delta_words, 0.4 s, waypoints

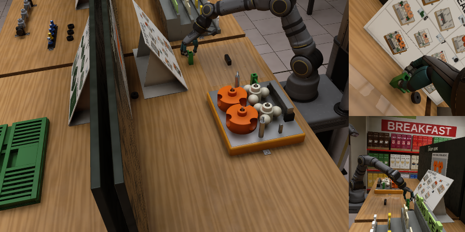R 3 894 1407, 0 100 -1, -97 0 -25, 16, tips 13 24 104, 18 53 105, 3 53 105. Base. Camera 949, -5 67 74, 100 8 0

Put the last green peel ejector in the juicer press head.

R right 3 up 150 near 6 close 15t501511497i500493498m500495498 B500500500
